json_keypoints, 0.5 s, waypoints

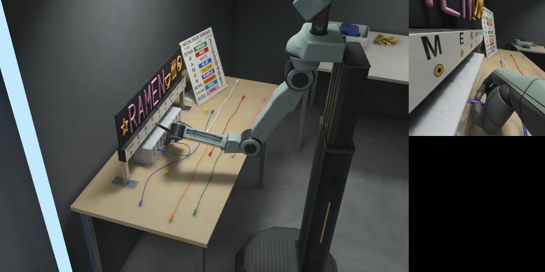R 675 -186 898, 46 -19 -87, -32 -95 4, 0, tips 20 42 128, 25 66 132, 8 54 76, -14 51 68. Base. Camera 323 1687 2305, 7 -81 -59, -100 -9 0
{"arm": {"points": [620.1, -163.3, 1002.7, 678.1, -176.5, 898.0, 671.6, -195.4, 898.7], "thumb": [20.0, 42.5, 128.0], "index": [25.0, 66.0, 131.6], "middle": [8.4, 53.8, 75.9], "ring": [-14.0, 51.4, 67.9]}, "base": [0.0, 0.0, 0.000]}

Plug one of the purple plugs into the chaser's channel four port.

{"arm": {"points": [622.5, -163.1, 1003.6, 680.7, -176.0, 899.0, 674.1, -195.4, 899.7], "thumb": [25.3, 61.5, 117.6], "index": [28.6, 46.8, 118.4], "middle": [8.4, 53.9, 75.8], "ring": [-14.0, 51.5, 67.8]}, "base": [0.2, 0.0, 0.000]}
